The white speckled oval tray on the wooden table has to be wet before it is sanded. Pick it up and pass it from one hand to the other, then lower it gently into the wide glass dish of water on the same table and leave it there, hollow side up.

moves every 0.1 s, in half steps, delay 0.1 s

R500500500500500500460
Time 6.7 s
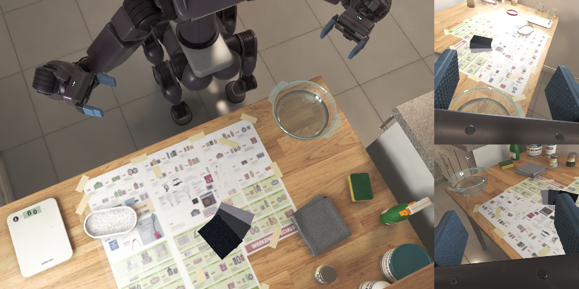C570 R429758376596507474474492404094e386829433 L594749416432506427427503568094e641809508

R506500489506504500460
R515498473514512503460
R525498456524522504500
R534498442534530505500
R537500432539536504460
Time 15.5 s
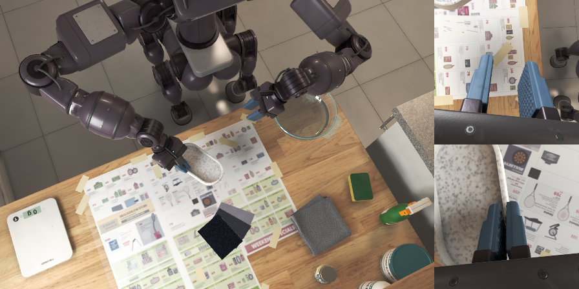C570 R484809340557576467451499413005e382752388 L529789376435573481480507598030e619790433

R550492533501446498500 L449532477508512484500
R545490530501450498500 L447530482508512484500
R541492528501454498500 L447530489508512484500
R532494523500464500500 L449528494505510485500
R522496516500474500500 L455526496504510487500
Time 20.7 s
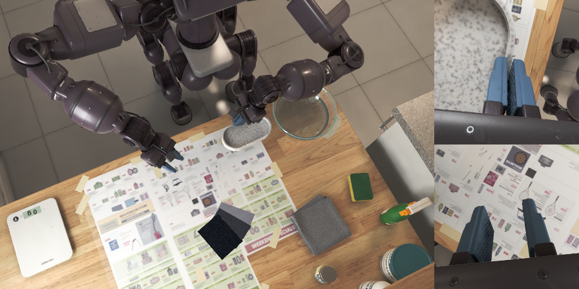C570 R474798338556576467449500414034e379734397 L527809380457587474451502587005e619793434

R462492481500530500500 L610498537502444501500
R477494488500518500500 L610498537500444500500
R489498494500508500500 L610498537500444500500
L606500535500448500500
L599500533500452500500
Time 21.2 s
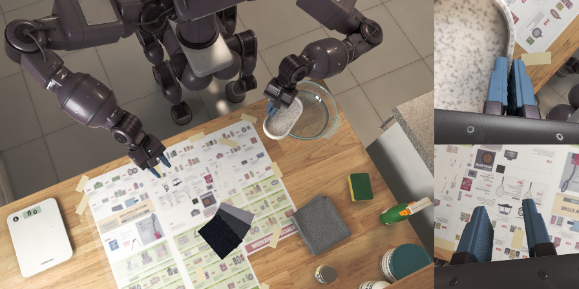C570 R465796333548575455431501427034e379727401 L558809390476586455412500547005e640792460

L584498528500460500500
L563498521503468499500
L540498511501480498500
L518500504
L504500501500498500500
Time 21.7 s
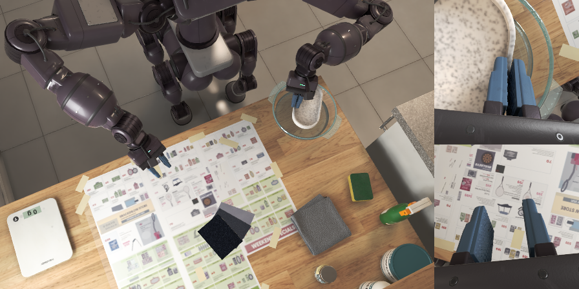C570 R465796333548575455431501427034e379728401 L575809396490586451402500521005e646789472

hold
hold
L499518502
L499536502
L499554504
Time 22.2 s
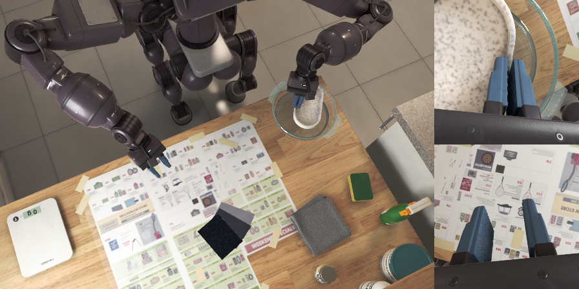C570 R465796333548575455431500427034e379728401 L575813396489587451402500520005e645791473

L499558504
L499558504
L499552502
L499544502
L499536502
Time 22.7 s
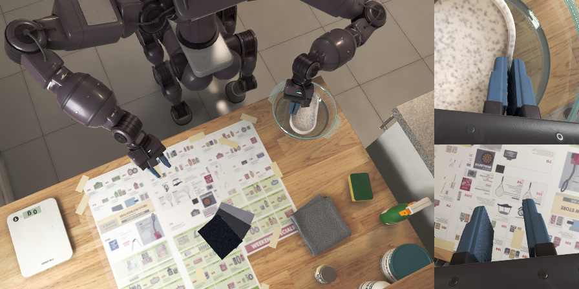C570 R465796333548575455431500427034e379727401 L575827397489587451402500520005e643799477

L500524500
L500520500
L502518501
L502518501
L500516500
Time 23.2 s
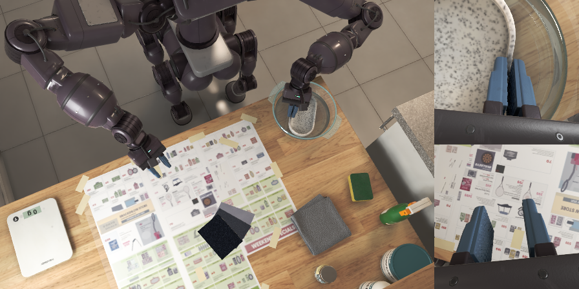C570 R465796333548575455431500427034e379728401 L575832396490586451402500520005e643801478

L499516502
L501512503
R500498500
hold
hold
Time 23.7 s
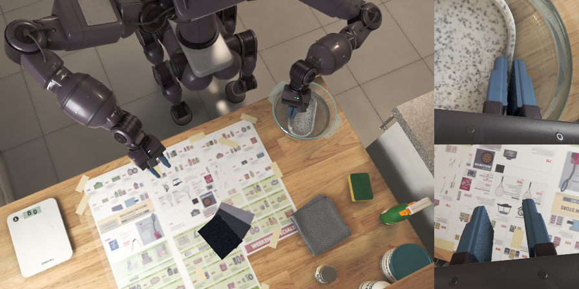C570 R465796333548575455431501427034e379728401 L575834396490587451402501521005e642802478

L500500500500500500500
hold
hold
hold
hold
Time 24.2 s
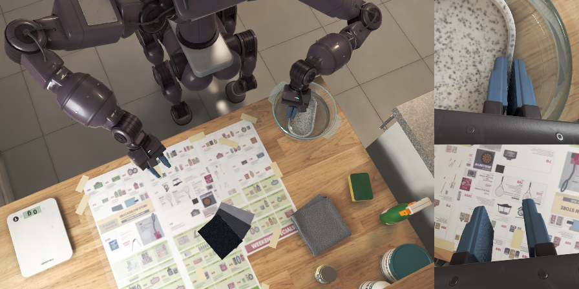C570 R465796333548575455431501427034e379727401 L575834396490587451402501521005e642802478

hold
hold
hold
L500500500500500500525
hold
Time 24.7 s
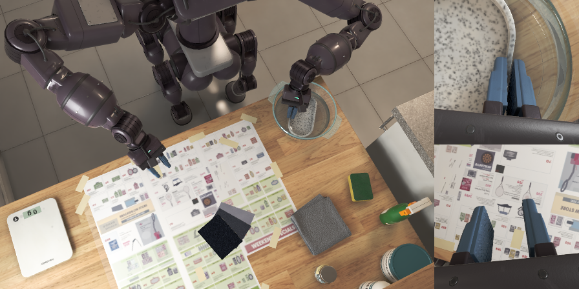C570 R465796333548575455431500427034e379727401 L575834396490587451402501521005e642802478

hold
hold
hold
hold
hold
